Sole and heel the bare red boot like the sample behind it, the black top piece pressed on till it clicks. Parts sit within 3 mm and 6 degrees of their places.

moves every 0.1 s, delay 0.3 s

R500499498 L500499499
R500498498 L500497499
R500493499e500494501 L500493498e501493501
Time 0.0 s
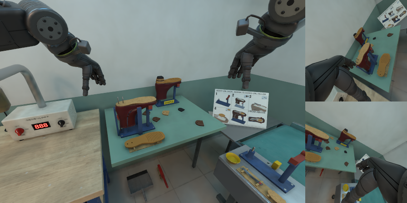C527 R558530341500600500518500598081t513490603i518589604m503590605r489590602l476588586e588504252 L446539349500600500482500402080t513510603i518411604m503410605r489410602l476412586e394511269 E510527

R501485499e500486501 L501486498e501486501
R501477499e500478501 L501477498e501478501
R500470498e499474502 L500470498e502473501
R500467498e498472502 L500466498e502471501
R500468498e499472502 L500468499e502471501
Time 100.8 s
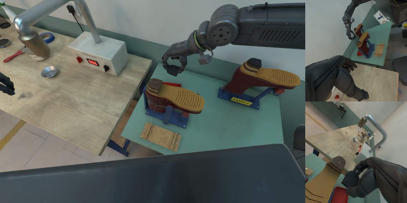C561 R509590336499600500409499541041t513512604i520566606m505566605r491535547l482535543e596533300 L399565285500600500416500445066t513500605i518421605m503421605r490421602l477421590e376528201 E495561

hold
hold
hold
hold
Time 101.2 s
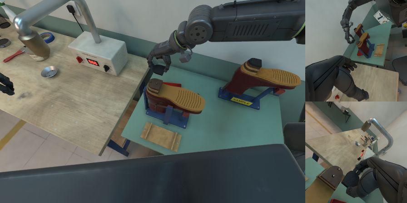C561 R500592337498600500406498535041t513512604i520566606m505566605r491535547l482535543e591533304 L399565285500600500416500445066t513500605i518421605m503421605r490421602l477421590e376528201 E495561

hold
hold
R502499499
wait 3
Rt500518496r500501500
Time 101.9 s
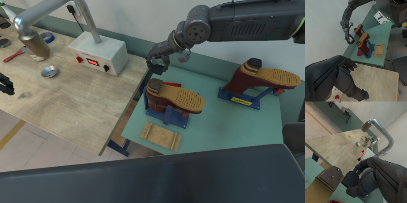C561 R499592338498600500406498535041t513512604i520566606m505566605r491535547l482535543e590533305 L399565285500600500416500445066t513500605i518421605m503421605r490421602l477421590e376528201 E495561

hold
hold
R498503485
R495507473
R493509467
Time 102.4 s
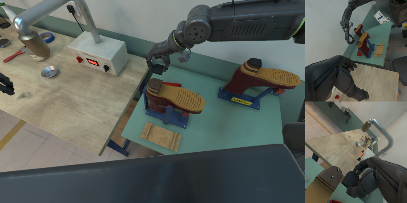C561 R499592338498600500406498535041t512512604i520566606m505566605r491536547l482535543e590533305 L399565285500600500416500445066t513500605i518421605m503421605r490421602l477421590e376528201 E495561

R493510468
R495511477
R498512487
R500512494t502519497
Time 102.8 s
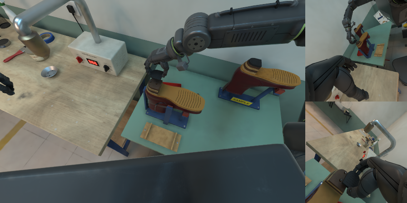C561 R497594331498600501406498535041t512512604i520566606m505566605r491536547l482535543e590533304 L399565285500600500416500445066t513500605i518421605m503421605r490421602l477421590e376528201 E495561

R501510498
R501507499
hold
hold
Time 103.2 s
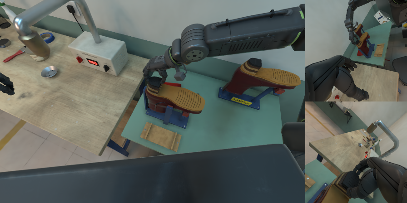C561 R496598326498600500406498535042t512511604i520566606m505566605r491536547l482535543e590534305 L399565285500600500416500445066t513500605i518421605m503421605r490421602l477421590e376528201 E495561

hold
hold
R501501499t502515498i500493499m500493499
R501500499t501505500i500498500m500498500
Rt500499500i500501500m500501500
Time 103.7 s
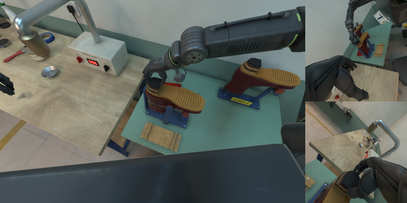C561 R496599327498600501406498535043t512510604i520566606m505566605r491536547l482535543e590535305 L399565285500600500416500445066t513500605i518421605m503421605r490421602l477421590e376528202 E495561

R502499499t500499500i499501500m500501500
R502494499500500499500t500499500i500502500m500502500
R500488499t500498500i500502500m500502500e497489499
R492488502500500499500t500495500i500506500m500506500r500499501l500500501
R482492506i500506500m500506500r500500503
R475497509r500500504l501498504
R473501509t501499500r500497504l500499503
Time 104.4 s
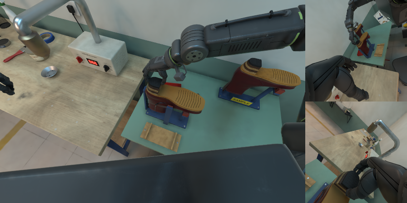C561 R496597326499600500406499535048t512508604i520569606m505569605r491536547l482535543e590534305 L399565285500600500416500445066t513500605i518421605m503421605r490421602l477421590e376528201 E495561

R480505507r500498504l501498505
R489507503r500499503
R497509500r500501503l501499503
R501511498r500500502
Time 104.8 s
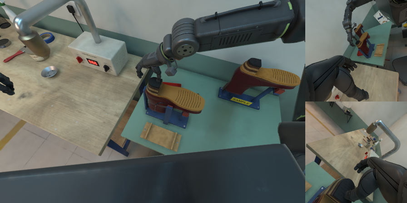C561 R490596329500600500406500535058t512504604i520575606m505574605r491535551l482534546e583532309 L399565285500600500416500445066t513500605i518421605m503421605r490421602l477421590e376528201 E495561

R502513499t500503501
R502515500t501503501
Rt502503501
Rt503505501
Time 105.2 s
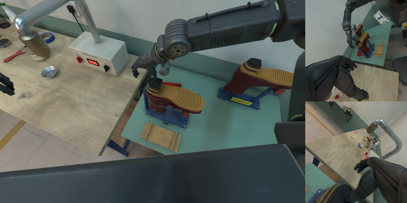C561 R487597330500600500406500535060t511502604i520575606m505574605r492534555l482532550e579533311 L399565285500600500416500445066t513500605i518421605m503421605r490421602l477421590e376528202 E495561

R505508501t505506501
R505501501
R505496501t506507502
R505493500
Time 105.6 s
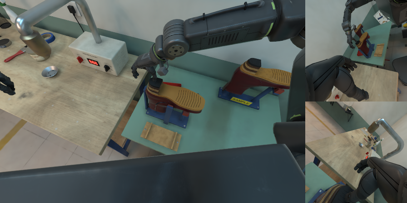C561 R486598330502600500406502535062t509500604i520575606m505574605r492534555l482532550e579533312 L399565286500600500416500445066t513500605i518421605m503421605r490421602l477421590e376529203 E495561

R511493496t504506501e512497493
R519494491t501503500e519497489
R526497487501500502500t498498499e527500485
R528500487t497496499e528503484
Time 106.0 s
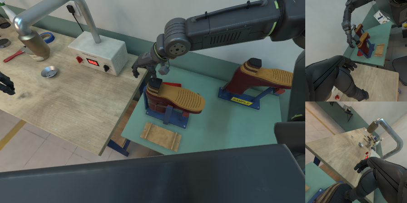C561 R487596330501600500406501535056t515506605i520575606m505574605r492534555l482532550e580532310 L399565285500600500416500445066t513500605i518421605m503421605r490421602l477421590e375528201 E495561

R522507491e520506489
R514512495t499501500i500499500m500497500
R506512498t500504500i500496500m500495500
R502509499
